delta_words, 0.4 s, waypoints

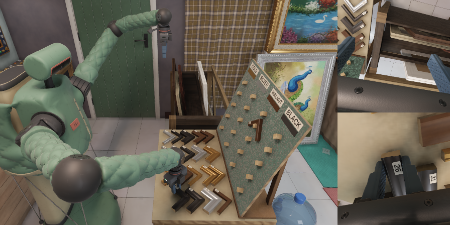R 28 915 751, 4 100 0, 72 -3 69, 25. L -29 450 1393, 0 100 0, 2 0 100, 110. Base. Camera 1689, 0 54 84, 100 1 0

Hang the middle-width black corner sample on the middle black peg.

R right 82 up 71 near 1 tipnear 1 tipright 21 close 25 L left 1 up 1 tipaway 0 B500500500
